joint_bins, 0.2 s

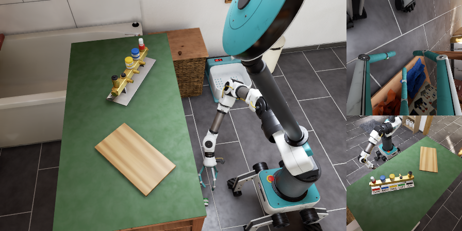R joints 41 60 -72 93 -64 23 123, 411 -127 224, 6 67 -74, 78 43 45, 59, tips 0 -36 199, 31 18 200, -31 18 200. Torso joints 17. Base. Camera 717 485 1891, -8 -58 -81, -99 15 -1

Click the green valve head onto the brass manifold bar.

117 99 142 90 153 136 105 86 128 128 128 128 128 128 128 128 128 128 128 128 128
